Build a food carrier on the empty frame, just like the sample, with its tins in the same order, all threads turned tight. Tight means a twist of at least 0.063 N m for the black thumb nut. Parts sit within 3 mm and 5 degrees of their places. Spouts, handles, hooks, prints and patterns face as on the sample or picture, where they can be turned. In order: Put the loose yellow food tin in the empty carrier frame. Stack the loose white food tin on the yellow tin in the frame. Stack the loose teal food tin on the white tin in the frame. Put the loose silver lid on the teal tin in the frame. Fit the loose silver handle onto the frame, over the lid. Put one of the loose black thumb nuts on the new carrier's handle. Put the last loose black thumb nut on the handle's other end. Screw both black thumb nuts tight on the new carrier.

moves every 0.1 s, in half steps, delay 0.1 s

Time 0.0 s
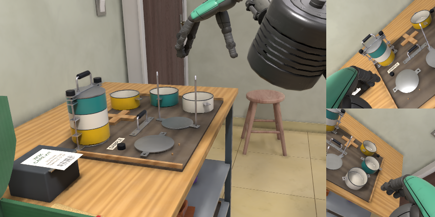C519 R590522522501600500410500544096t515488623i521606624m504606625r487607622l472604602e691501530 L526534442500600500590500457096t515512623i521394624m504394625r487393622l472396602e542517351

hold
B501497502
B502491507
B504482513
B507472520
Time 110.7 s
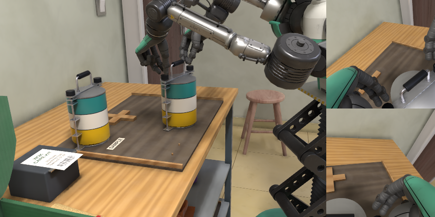C519 R520553522471594485452499588010t516534625i524560625m506559625r490540566l479539560e561498589 L499552492525595519564499423012t512468625i524441626m506441625r490460566l479461559e570539428

L500498500t503498500
hold
hold
hold
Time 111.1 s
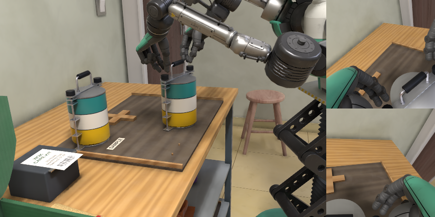C519 R520552522470594485452499588011t515534625i524560625m506560625r490540566l479539560e562498589 L499552492524595519564499423011t515467625i524441626m506441625r490460566l479461559e570539428

R499498498 L501498498
hold
hold
hold
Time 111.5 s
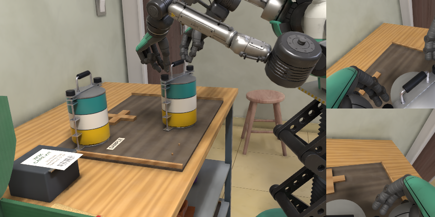C519 R520552522470594485452499588011t515534625i524560625m506560625r490540566l479539560e561498589 L499552492524595519564499423011t515466625i524441626m506441625r490460566l479461559e570539428

R505500503500454500500 L502500499500454500500
R509502502500408500500e531512599 L508500498502408499500e545506430
R509498504500388500500e542524619 L513500501502392501500e545502436
R505496505500390500500e547538614 L511498503502392501500e522508473
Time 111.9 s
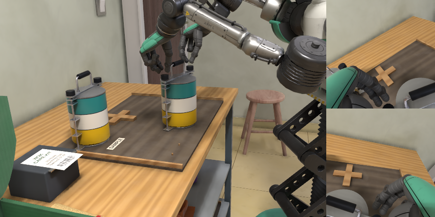C519 R521553522480595475421500561011t515534625i524560625m506560625r490540566l479539560e564499599 L499552491514595528590499456011t515466625i524441626m506441625r490460566l479461559e575540421

R499500504498392499500 L505500503502394499500e501506502
R495502503498394499500 L502502501501394498500
R495506503498414501500 L501506502499414498500
R497520503497454503500 L502522501500454500500
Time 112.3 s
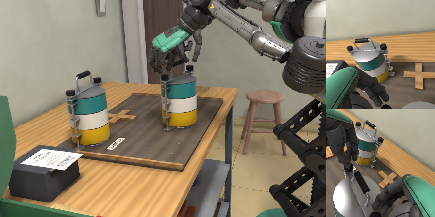C519 R522553522506595469401502488011t515534625i524560625m506560625r490540566l479539560e573508619 L500552492490594532596500530011t515466625i524441626m506441625r490460566l479461559e576540419

R500526500498506501500 L500526500500506500500
R501518498500558500500 L499520496498558499500
R503512495502592499500 L498518499497592497500m500498502
R501510496502606499500m500502503 L494516500499608496500m500496503
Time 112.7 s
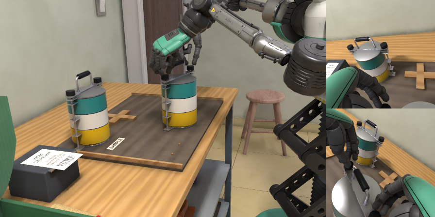C519 R522555522499595468400500504010t515534625i524560625m506558623r490540566l479539560e573510620 L500554492494595531599501515009t515466625i524441626m506444623r490460566l479461559e577541419

R499510496499612498500m500503503e447460396 L490514501501612498500m500494504
R497510497499612498500m500504504e449468381 L490514503502612499500
R498508494502610499500e457478377 L493512504500610500500m500491506
R497494497502580499500m500501500e480470404 L495500503500580500500m500489506
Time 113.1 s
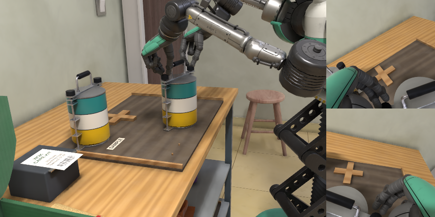C519 R521556523476594478432500574012t515533625i524560625m506561626r490540566l479539560e563503601 L500554492518595525580500440008t515466625i524441626m506446621r490460566l479461559e575542421

R495480497m500499499e505458451 L495486503m501488507
R496476501500478500500t501500499e522466521 L498484501502476499500m501488506
R501486504500424500500m500499499 L506490498502424499500
R505494505500394500500t501500500 L512494497502396499500m500503498
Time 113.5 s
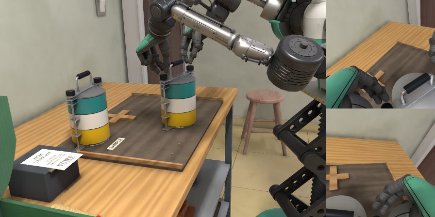C519 R520553522474595481440500580011t515534624i524560625m506560626r490540566l479539560e563496591 L499552492521595523574500433014t515466625i524441626m507434629r490460566l479461559e571540427

R505496503498388501500 L510498499502390499500m500506497e527512464
R499498502498390501500 L507498502502390499500e507508494
R497502503498392501500 L503500503501392498500m500503499
R499502502498404501500e535538561 L503502503501404498500
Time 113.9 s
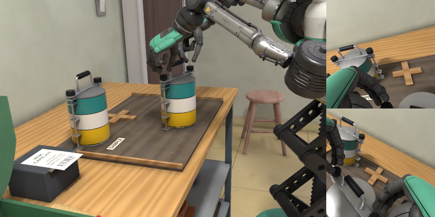C519 R522553522498595469401501512011t515534624i524560625m506560625r490540566l479539560e571504614 L500552492498595532600500506012t515466625i524441626m507439626r490460566l479461559e577542418

R499516502496442501500 L502516501500442500500
R500526500498488501500 L502526499498488501500
R501522498500540500500 L499522498499540498500
R503512495502578499500e473468455 L498518501499578496500
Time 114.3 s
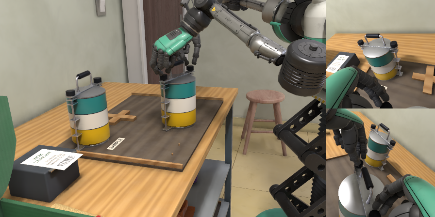C519 R522555522507595469402501482010t515534624i524560625m506558624r490540566l479539560e575510622 L500554492487594530594501535010t515466625i524441626m506443624r490460566l479461559e575542422

R501510496502598499500e460458430 L494514500499598498500m500496503
R499510496500606500500m500503503e452458407 L492514502499606498500m500495504
R498508499500612500500e450462385 L490512503499610498500m500493505
R496506499500616500500t499500500e454472374 L491512506499614498500m500490505
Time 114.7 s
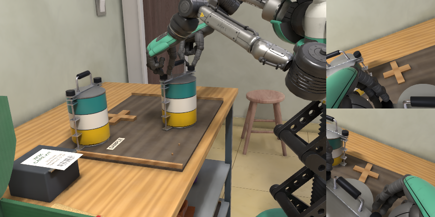C519 R522556522484595472413500550012t515533625i524560625m506560626r490540566l479539560e568502609 L500555492510595529594500466008t515466625i524441626m506447622r490460566l479461559e577543418

R495500497502600499500 L494506508502600499500m500488506
R496486499502558499500t500502499m500499499e487484437 L498490507502558499500m500487507
R496476501500502500500e508480492 L500482506502504499500m501486507
R501478504500444500500t501501500e523490556 L505486503502444499500m501488505
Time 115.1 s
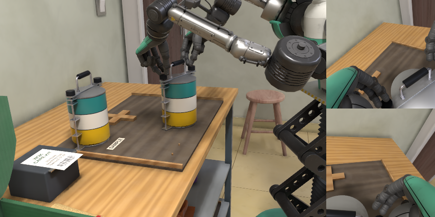C519 R520554522471594485452500588011t515534624i524560625m506560626r490540566l479539560e561498589 L499553492524595519563499423011t515466625i524441626m506440626r490460566l479461559e570541429

R505490503500404500500e533512601 L510492497502404499500m501498500
R505496503500390500500e542528619 L512496499502390499500m500505497e535516453
R501500502498388501500 L509498502502390499500m500507497e514514484
R497502503498390501500 L505500503502392499500m500506498
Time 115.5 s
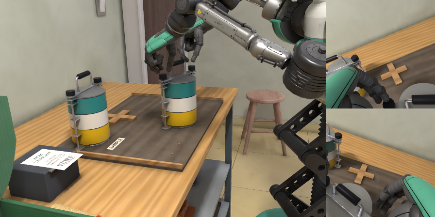C519 R522552522488595471408501539011t515534624i524560625m506560625r490540566l479539560e568499606 L500552492507595531598500479013t515466625i524441626m507436627r490460566l479461559e577542419

R497500503498394501500e538546573 L502500501499396498500m500503499
R499510502498426501500e525522539 L502508501499426498500
R500524500 L502522501500466500500
R501524498498520501500 L500524500500520500500
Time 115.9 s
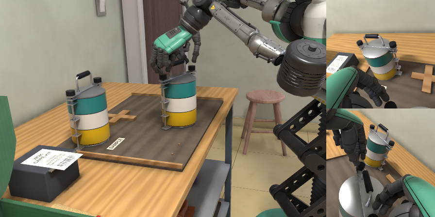C519 R522554522509595470403502477010t515534624i524560625m506560625r490540566l479539560e575507621 L500554492487595530592500540011t515466625i524441626m507440625r490460566l479461559e575542422

R501512498500566500500 L498514499499566498500
R501510496502592499500 L495506497499592498500
R498510494502604499500e454458413 L494506500500604500500
R495510497501610502500e452456393 L493506504500610500500i499503499
